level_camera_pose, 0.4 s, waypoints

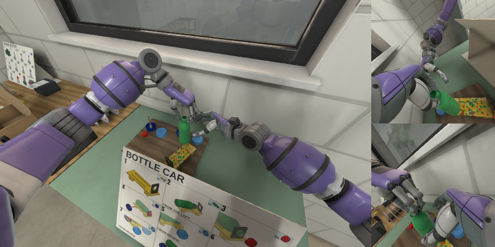R 38 392 378, -86 50 9, 11 0 99, 76, tips 15 2 124, 21 92 126, 4 92 125, -12 93 122. L -6 352 384, 5 100 0, -97 5 25, 18, tips 16 -31 124, 23 -63 125, 6 -65 125, -10 -43 55. Base. Camera 566, 0 71 71, 100 0 0
R510598345414550509511500599076t500500500i500500500m500500500r500500500 L499588346505600500403505525018t500500500i500500500m500500500r500500500 B500500500

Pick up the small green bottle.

R499604346414551508511503599076 L498588346505600500403505525004t501488497i499505498m500508496
